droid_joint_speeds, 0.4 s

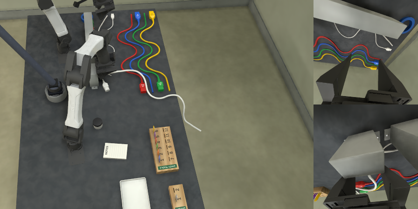R joints 62 28 81 68 100 67, 234 49 65, 18 -4 -98, 10 99 -3, 64. L joints -8 -12 97 81 91 -9, 279 342 199, 25 6 -97, 1 100 7, 75. Camera 172 -1007 1379, 19 52 -83, 97 -23 8

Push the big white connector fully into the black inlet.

[-0.01, 0.00, -0.09, 0.03, 0.01, 0.00, 0.15, 0.00, 0.00, 0.00, 0.00, 0.00, 0.00, 0.00]
